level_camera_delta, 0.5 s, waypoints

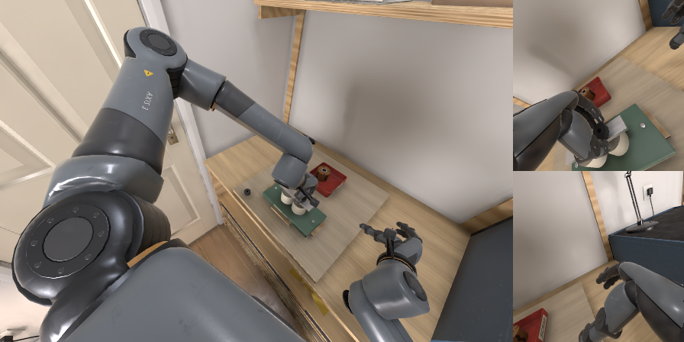R 363 471 212, 4 58 81, 100 0 -5, 85, tips 17 -4 124, 28 97 125, 6 97 124, -13 40 67. L 165 512 347, -1 100 0, -73 -1 -69, 30, tips 16 -23 123, 26 -70 125, 6 -69 125, -14 -43 57. Base. Camera 640, 0 73 68, 100 0 0

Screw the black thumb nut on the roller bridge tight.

R500500500500500500501t500500500i500500500m500500500r500500500 L502500500501372501504t501501500i501497500m500497500r500502510 B500500500
